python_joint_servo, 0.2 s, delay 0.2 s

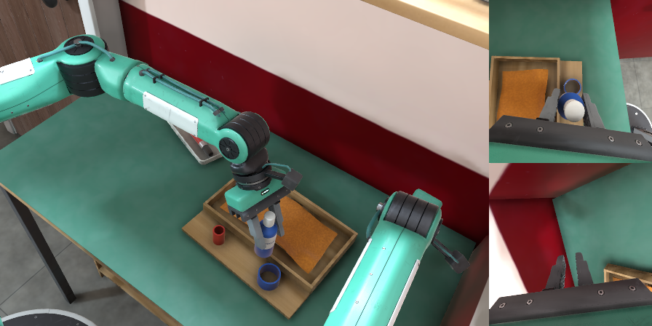R joints 99 48 -96 69 -92 54 -81, 835 -398 158, 61 13 -78, -76 -19 -62, 18. L joints 96 -4 -88 68 103 -66 -16, 600 -248 140, 1 -47 -88, -100 -5 2, 36. Torso joints 505. Base. Camera 258 -565 883, 42 50 -76, 80 -60 5
right.servo_j([1.723, 0.837, -1.676, 1.200, -1.602, 0.946, -1.413])
right.gripper.move(0.018)
left.servo_j([1.669, -0.078, -1.542, 1.188, 1.797, -1.157, -0.277])
left.gripper.move(0.036)
torso.move(0.505)
base.move(0.000, 0.000, 0.000)

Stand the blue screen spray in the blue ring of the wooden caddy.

right.servo_j([1.727, 0.836, -1.675, 1.199, -1.601, 0.950, -1.413])
left.servo_j([1.642, -0.153, -1.545, 1.124, 1.793, -1.131, -0.324])
left.gripper.move(0.032)
torso.move(0.503)
